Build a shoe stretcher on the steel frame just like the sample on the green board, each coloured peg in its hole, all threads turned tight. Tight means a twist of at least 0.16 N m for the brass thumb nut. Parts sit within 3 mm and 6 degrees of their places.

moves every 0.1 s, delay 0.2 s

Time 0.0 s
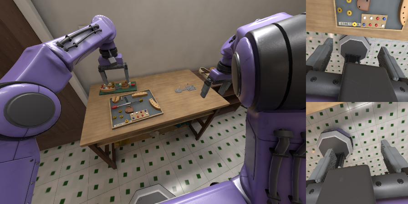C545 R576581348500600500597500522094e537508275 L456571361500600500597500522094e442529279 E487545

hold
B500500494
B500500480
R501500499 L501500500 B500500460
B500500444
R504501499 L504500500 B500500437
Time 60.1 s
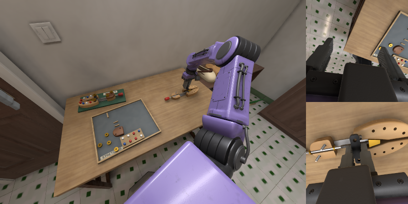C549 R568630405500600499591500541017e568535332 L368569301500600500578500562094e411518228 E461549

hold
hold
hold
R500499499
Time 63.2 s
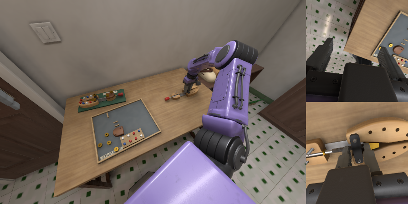C549 R570636403500600500591500541028e570535332 L368569301500600500578500562094e411518228 E461549

R445477462
R436486454
R432495451499501500500
R431499450
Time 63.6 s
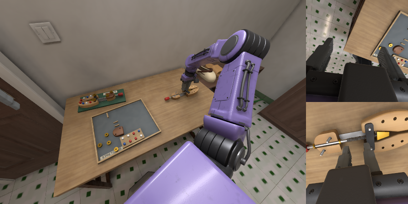C549 R558627395500600500591500541028e563523325 L368569301500600500578500562094e411518229 E461549

R430500450
R430500449500501501500e465479480
R430500449500502500500e464482480
R430500449e463485480
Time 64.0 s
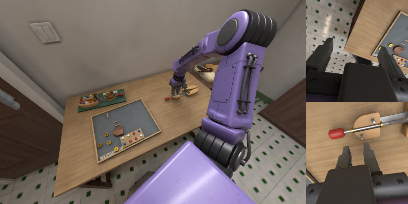C549 R536626379501600500592499540028e551514318 L368569301500600500578500562094e411518229 E461549

R430500450e460487480
R429501449499501501500
R429501449
R429501449499502501500
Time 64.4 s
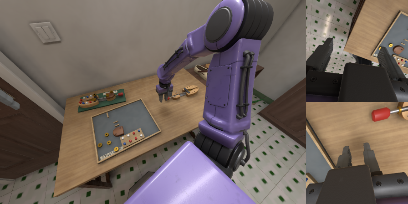C549 R513626364501600501592499538028e538509312 L368569301500600500578500562094e411518229 E461549

R430500449
R430500449
R430501449499501501500
R429501449
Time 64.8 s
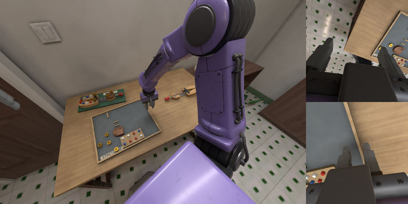C549 R491626348501600500593499536028e524508304 L368569301500600500578500562094e411518229 E461549

R429501449500501501500
R430502450500501501500
R436506454e469514487
R445510460499501501500e476516501
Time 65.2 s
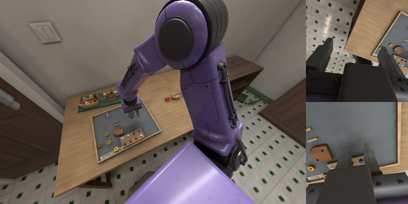C549 R468626332501600501594499535028e511510295 L368569301500600500578500562094e411518229 E461549

R460515471e482516509
R474517482e486514511
R487515491e492511510
R494510495e497507510
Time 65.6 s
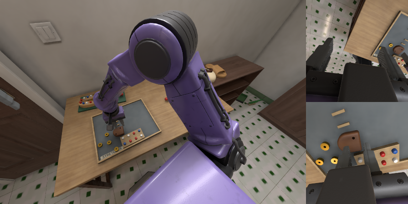C549 R451630320501600501594499534028e504515295 L368569301500600500578500562094e411518229 E461549

hold
hold
hold
hold
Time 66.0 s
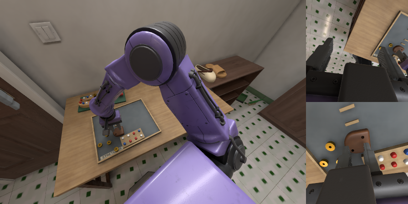C549 R449633318500600500594500534028e503517298 L368569301500600500578500562094e411518229 E461549

R500500500500500500540
R500500500500500500540
R500500500500500500534
hold
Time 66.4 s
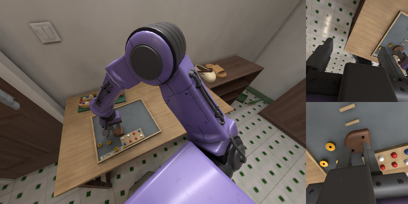C549 R449633318500600500594500534055e503517298 L368569301500600500578500562094e411518229 E461549

hold
hold
R501505500
R501513500
R501521500
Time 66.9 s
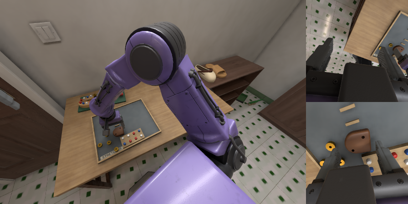C549 R448633318500600500594500534073e503517298 L368569301500600500578500562094e411518229 E461549

R501524500
R500521500
R500515499
R500508499
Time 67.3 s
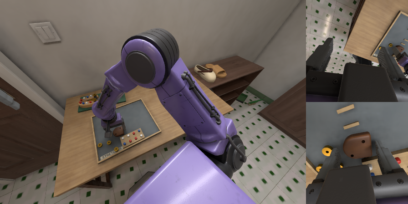C549 R449640318500600500594500534073e499521299 L368569301500600500578500562094e411518229 E461549

hold
hold
hold
R500500500500500500460
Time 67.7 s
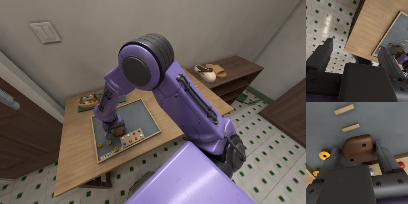C549 R449642318500600500594500534073e498522299 L368569301500600500578500562094e411518229 E461549

R500500500500500500460
R500500500500500500460
R500500500500500500490
R500500500500500500490
R500500500500500500490
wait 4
R500491500
R501481501
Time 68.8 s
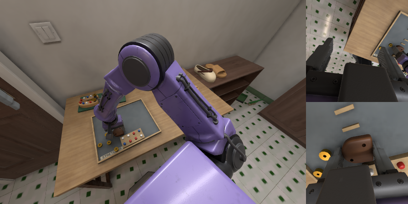C549 R449642318500600500594500534061e498522299 L368569301500600500578500562094e411518229 E461549

R504467504
R511460508
R527461521
R543468535
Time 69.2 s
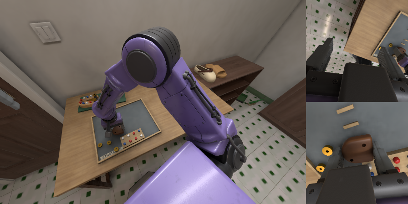C549 R450634319500600500594500534061e503517298 L368569301500600500578500562094e411518229 E461549

R556480546500499499500
R562490551
R564497552500498499500
R565500553e544498528
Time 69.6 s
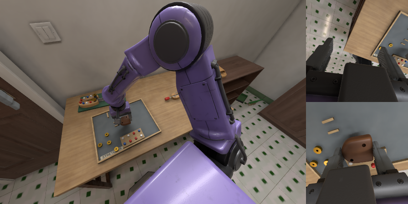C549 R465625332500600500594500535061e517510303 L368569301500600500578500562094e411518229 E461549

R565501553500498499500
R565501553
R566501553500498499500
R565501553
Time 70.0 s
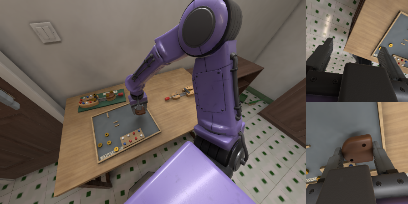C549 R486625348500600500593501537061e531510311 L368569301500600500578500562094e411518229 E461549

R565500553
R565500554501499500500
R566500554501498500500e541515518
R566501554e540518518
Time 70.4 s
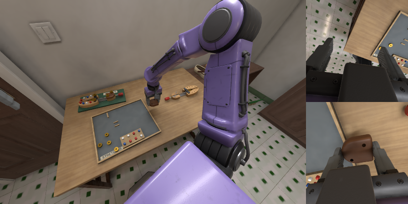C549 R507625365500600499592501538061e545513317 L368569301500600500578500562094e411518229 E461549

R566501554501498499500e538521518
R565501553e533524517
R560503549e528524516
R552505542e522524515
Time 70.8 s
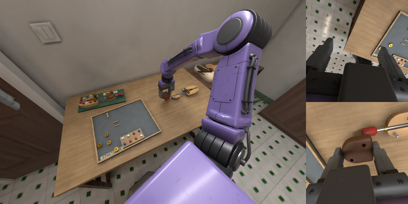C549 R528626382499600500592501540061e558520323 L368569301500600500578500562094e411518228 E461549

R540509532
R527511522
R515510512
R506507506
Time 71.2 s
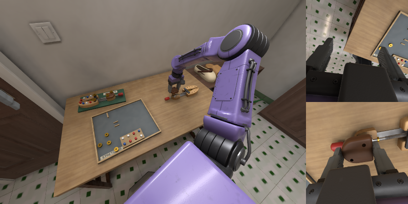C549 R542628394499600500591501540061e565527327 L368569301500600500578500562094e410518228 E461549

R502503502
hold
hold
hold
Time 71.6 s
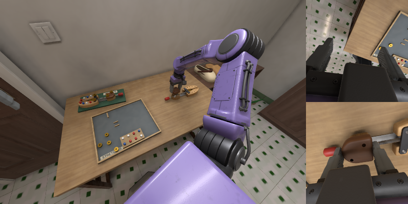C549 R544630396500600500592500540061e565528329 L368569301500600500578500562094e411518229 E461549

R501500498
R501501496
R502501495
R502501494
R503501495
R503501495
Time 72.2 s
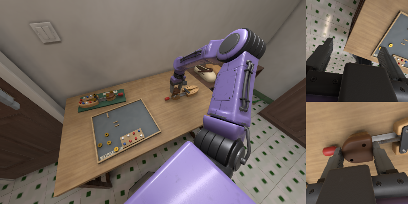C549 R544630394500600500591500540061e565527328 L368569301500600500578500562094e411518229 E461549

R503502494
R502502494
R501503496
R501505498
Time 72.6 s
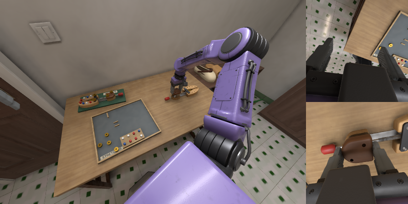C549 R545631393500600500591500540061e566527327 L368569301500600500578500562094e411518229 E461549

R500506499
R500507500
R500507500
R500507500
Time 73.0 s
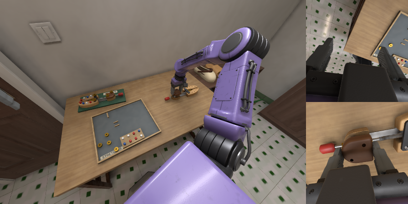C549 R546632392500600500592500540061e566527328 L368569301500600500578500562094e411518229 E461549

R500507500
R500507500
R500507500
R500507500
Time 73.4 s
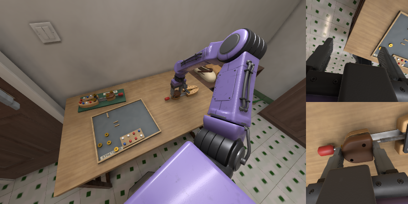C549 R546635392500600500591500540061e566528329 L368569301500600500578500562094e411518229 E461549

R500506500
R500506500
hold
hold
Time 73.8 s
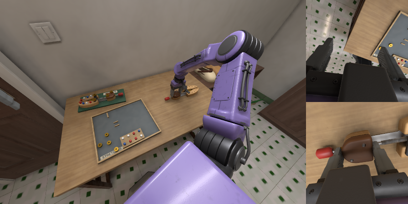C549 R546637392500600500592500540061e565530329 L368569301500600500578500562094e411518229 E461549

hold
R500501499500500500511
hold
R500501500
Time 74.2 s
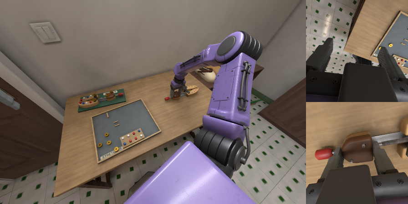C549 R546637392500600500591500540063e565530330 L368569301500600500578500562094e411518229 E461549

hold
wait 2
R500490500
R499480498500499500500
R491471493500496500500
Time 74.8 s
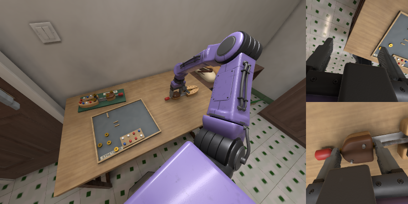C549 R546638392500600500591500540072e565530330 L368569301500600500578500562094e411518229 E461549

R480469485500491500500
R462476473500482500500e495480485
R448484463500473500500e492482486
R438492456499466499500e488486490
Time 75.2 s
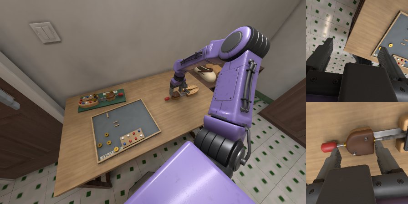C549 R542629390500600501589500545072e565523325 L368569301500600500578500562094e411518229 E461549

R435497453499462499500e485489494
R433499452499460500500e483492497
R433500452500458500500e481495500
R433500452500456501500
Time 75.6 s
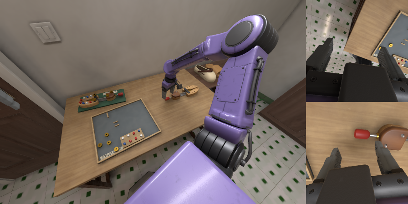C549 R523626376501600500566499575072e560519322 L368569301500600500578500562094e411518229 E461549

R433500452500455501500
R432500452499454501500
R432500452499454500500
R432500452499454500500
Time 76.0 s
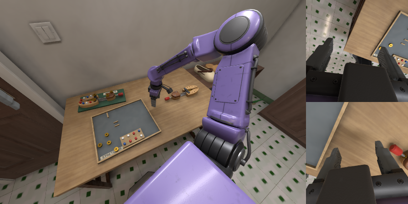C549 R501626361500600501523499597072e552518323 L368569301500600500578500562094e411518229 E461549

R433500452499454501500e463509508
R433500452499455501500e461511508
R433500452499455501500e458513506
R432500452500457501500e453515503
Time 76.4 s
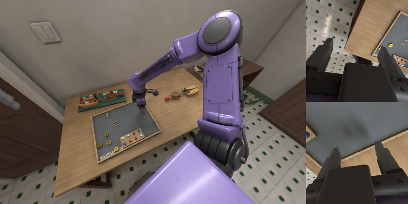C549 R479626345501600500471500596072e540520325 L368569301500600500578500562094e411518229 E461549

R432500452500458501500
R432501451500460501500
R433502452499462501500
R439506456499467501500
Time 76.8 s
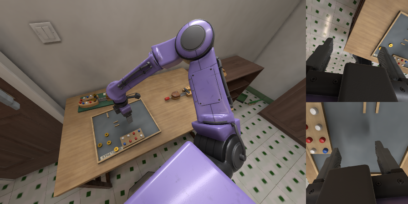C549 R457626330501600501430500571072e524525325 L368569301500600500578500562094e411518229 E461549

R447509463499473501500
R462514474499483501500
R476516484
R488514493
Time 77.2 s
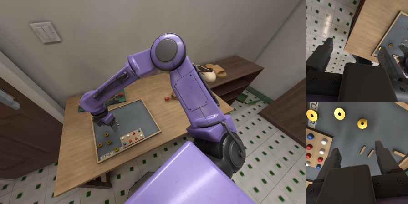C549 R438628316501600500409501541072e508532322 L368569301500600500578500562094e411518229 E461549

R495510497
R499505499500500501500
hold
R500500501
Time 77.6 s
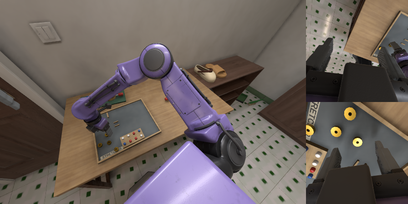C549 R433633313501600500407501537072e505535321 L368569301500600500578500562094e411518229 E461549

hold
hold
hold
R500509500500498500462e498507503
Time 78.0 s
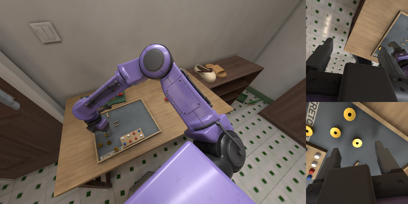C549 R433633313500600500407500536072e505535321 L368569301500600500578500562094e411518229 E461549

R500519499500496500500e495512504
R500525499500496500500e493516505
R499525500500497500500
R500518500
R500512500
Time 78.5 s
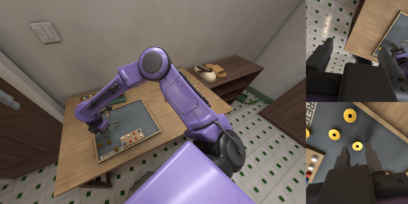C549 R433638313500600500406500533034e503539323 L368569301500600500578500562094e411518229 E461549

hold
hold
hold
hold
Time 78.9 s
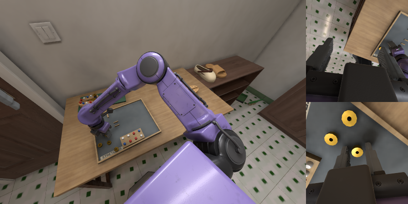C549 R433642313500600500405500533034e502540323 L368569301500600500578500562094e411518229 E461549

R500500500500500500466
hold
hold
hold
hold
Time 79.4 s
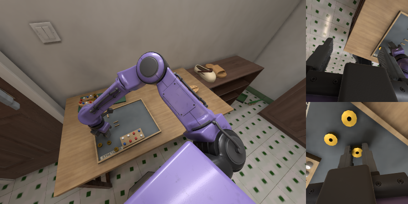C549 R433642313500600500405500533021e502540323 L368569301500600500578500562094e411518229 E461549

hold
R500492500
R501483500
R504469503
R511461507
R526459519
R544466530
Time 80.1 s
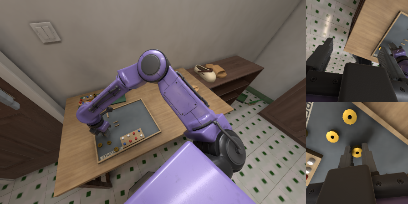C549 R434637314500600500405500533021e505536323 L368569301500600500578500562094e411518229 E461549

R558478541e561483522
R566489546e566490524
R569497548e568497522
R570500548e568501517
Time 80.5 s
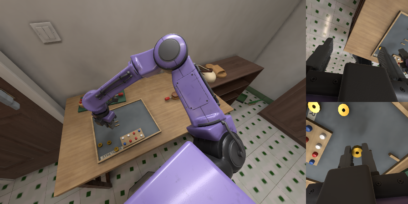C549 R447626323499600500405499533021e523529329 L368569301500600500578500562094e411518229 E461549

R569501548e569505513
R569501547e569509509
R569501548e568512505
R570501548e568516501
